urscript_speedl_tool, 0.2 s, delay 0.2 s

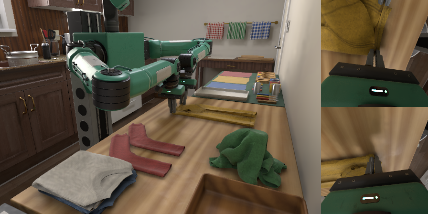R 55 334 959, 9 98 19, -90 0 43, 4. L 112 335 1077, -9 98 -19, -90 0 43, 7. Base. Camera 352, 0 32 95, 100 1 0

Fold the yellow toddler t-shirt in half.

speedl(in_tool([-0.005, -0.006, -0.029, 0.00, 0.00, 0.00]), a=5) # right
rq_move(249) # right
speedl(in_tool([0.006, -0.003, -0.029, 0.00, 0.00, 0.00]), a=5) # left
rq_move(237) # left
set_base([0.000, 0.000, 0.00])
